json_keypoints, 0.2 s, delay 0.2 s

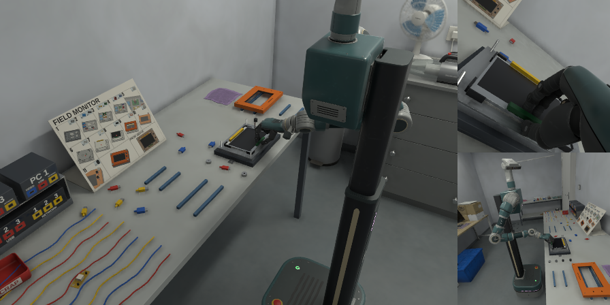R 365 -160 853, 42 0 -91, 91 0 42, 10, tips 15 35 124, 24 60 126, 6 60 126, -10 40 66, -22 39 60. Base. Camera -233 1048 1715, 44 -70 -57, -85 -52 -2
{"arm": {"points": [314.0, -160.1, 961.4, 351.1, -160.3, 846.3, 378.0, -160.5, 858.8], "thumb": [15.2, 35.3, 124.2], "index": [23.9, 59.7, 126.0], "middle": [5.9, 60.2, 125.7], "ring": [-10.0, 40.3, 66.4], "little": [-21.6, 39.1, 60.0]}, "base": [0.0, 0.0, 0.000]}

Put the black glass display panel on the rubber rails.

{"arm": {"points": [314.2, -160.1, 959.6, 355.5, -160.5, 846.5, 373.7, -160.6, 854.9], "thumb": [16.2, 50.5, 118.8], "index": [22.2, 49.7, 122.3], "middle": [5.9, 52.3, 121.9], "ring": [-10.0, 40.3, 63.4], "little": [-20.6, 39.1, 57.0]}, "base": [0.0, -0.1, 0.000]}
